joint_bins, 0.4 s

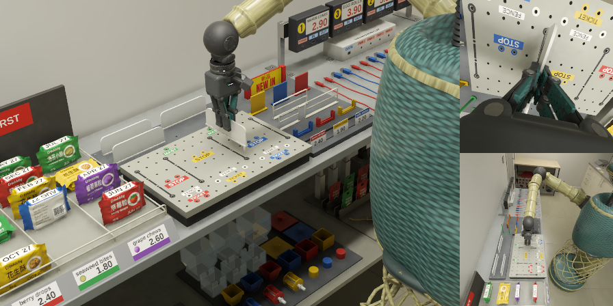R joints 114 18 65 108 -72 -68 -94, 636 88 80, 0 0 -100, 7 100 0, 3. Torso joints 613. Camera -571 1155 975, 64 -57 -52, -68 -73 -4

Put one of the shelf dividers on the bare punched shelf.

126 127 126 130 125 131 125 0 128
